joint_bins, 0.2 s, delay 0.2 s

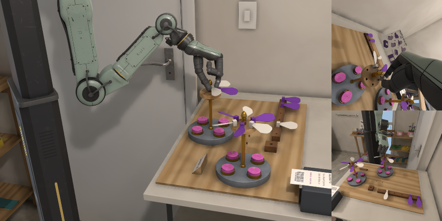R joints 18 -6 139 -15 -90 -13, 452 -182 1068, -4 -34 -94, 95 -29 7, 0, tips 19 43 148, 22 69 150, 8 54 76, -14 51 67. Torso joints 773. Base. Camera -269 -1365 1622, 38 83 -42, 90 -44 -6

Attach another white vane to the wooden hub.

128 126 126 128 132 129 0 128 128 128 128 128 128 128 128 128 128 128 128 128 128 128 128
